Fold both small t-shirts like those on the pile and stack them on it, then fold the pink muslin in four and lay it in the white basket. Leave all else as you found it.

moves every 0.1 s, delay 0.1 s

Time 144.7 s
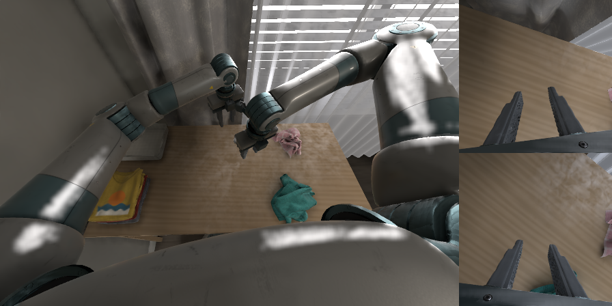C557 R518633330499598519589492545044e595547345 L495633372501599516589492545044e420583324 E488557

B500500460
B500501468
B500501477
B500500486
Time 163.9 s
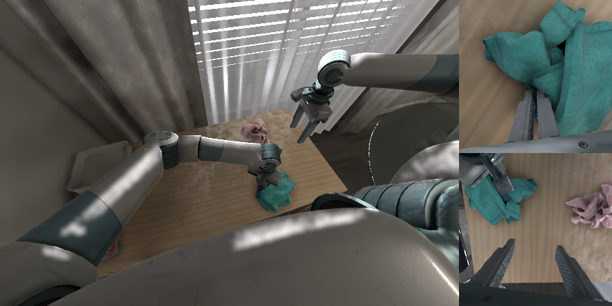C557 R567626349500600500487500599070e642546311 L535679312507600496584492447007e446600313 E483557

L495495501500499500495
L495495501
hold
hold
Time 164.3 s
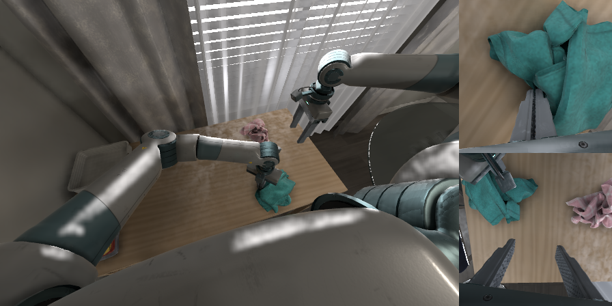C557 R567626349500600500487500599070e642546311 L534677312507600496585492448003e445599313 E483557

hold
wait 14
L491495503501502502500
L482489507502504503500
L470480511503506504500
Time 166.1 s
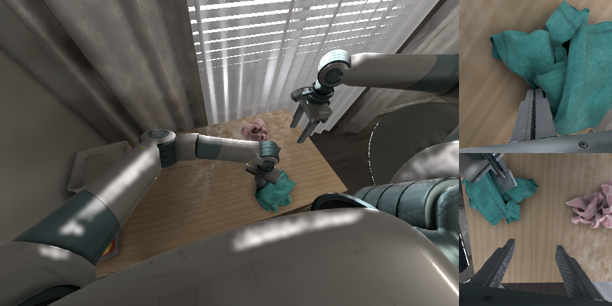C557 R567626349500600500487500599070e642546311 L531676313505600497584494446003e444597314 E483557

L462473514503506504500
L457468515503507504500
L456465515502508503500
L456464515501510502500
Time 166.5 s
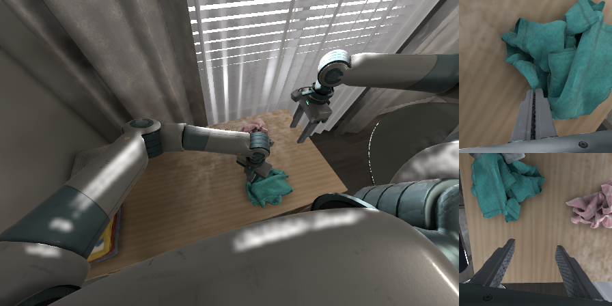C557 R567626349500600500487500599070e642546311 L520667318501600500580499440003e436591317 E483557

L457464514500511501500
L458463514500511501500
L459463513500510501500
L460462513500510501500
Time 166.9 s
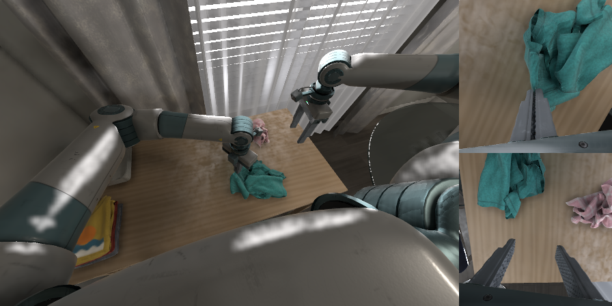C557 R567626349500600500487500599070e642546311 L505655323500600501572500430003e422581319 E483557

L460461512499510501500
L460460512500510500500
L461459511500510500500
L463458510500510500500
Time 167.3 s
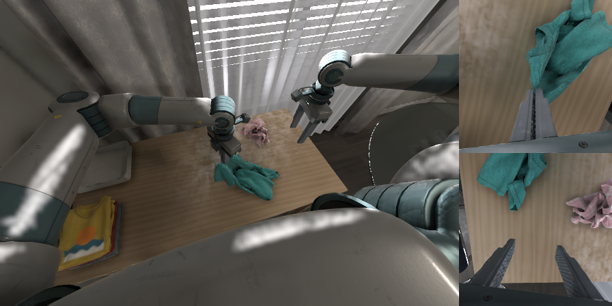C557 R567626349500600500487500599070e642546311 L491642328500600501563500422003e409570318 E483557

L464456509499510501500
L465455508499510501500
L467454507500510500500
L468453505500510500500
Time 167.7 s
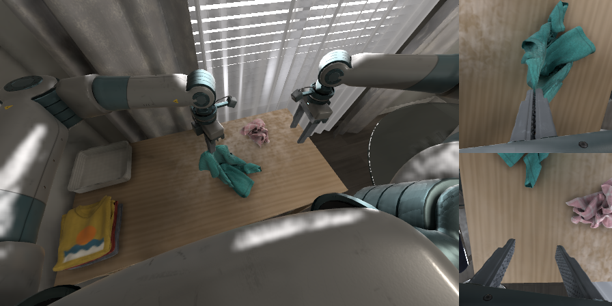C557 R567626349500600500487500599070e642546311 L479627332500600500553500415003e397559316 E483557

L469452505500511500500
L470451505500511500500
L471450504500510501500
L473449503500510501500
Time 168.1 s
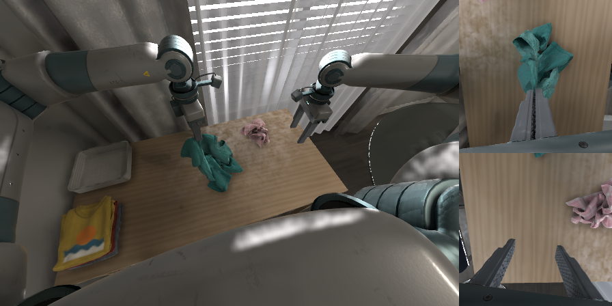C557 R567626349500600500487500599070e642546311 L469610334500600501541500409003e388549312 E483557

L475450502500510501500
L479457502500508500500
L484467501500506500500
L490480500
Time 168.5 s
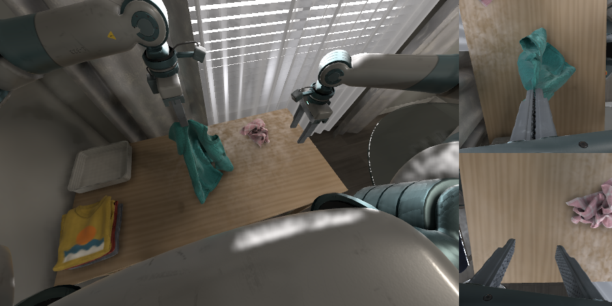C557 R567626349500600500487500599070e642546311 L460593336500600501531501405003e381538307 E483557

hold
hold
hold
hold
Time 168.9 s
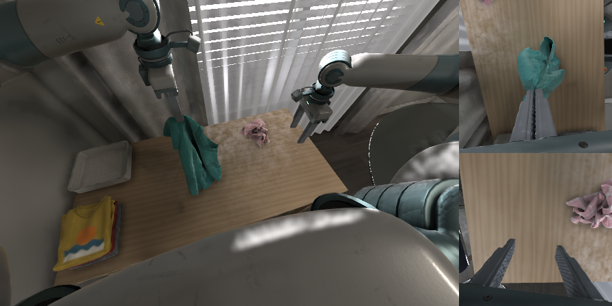C557 R567626349500600500487500599070e642546311 L459590336500600501530501404003e381536306 E483557

R499499498
hold
R499498498e498495502 L499498498e500497500
R499494499e498491502 L499494498e500492500
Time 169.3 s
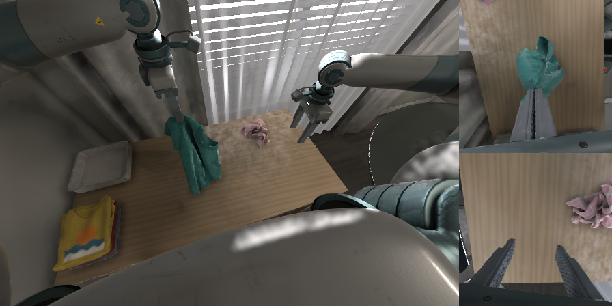C557 R567626349500600500487500599070e643546311 L459590336500600501530501404003e381536306 E483557

R499487499e498486502 L499487498500501500500e501487500
R500480499e499483501 L499481498e501483501
R500474498e499477501 L500474498e501478501
R500468499e499473501 L500468499e501472501
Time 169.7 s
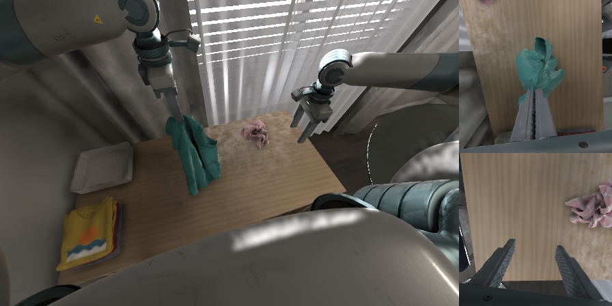C557 R567625349500600500487500599070e643545310 L459590336500600500529500404003e381535306 E483557

R499468498e499471502 L500468499e501471501
R499469499e499471502 L499469499e501471500
R499473499e498474502 L499473498e500474500
R499473499e499475502 L499474498e501476500
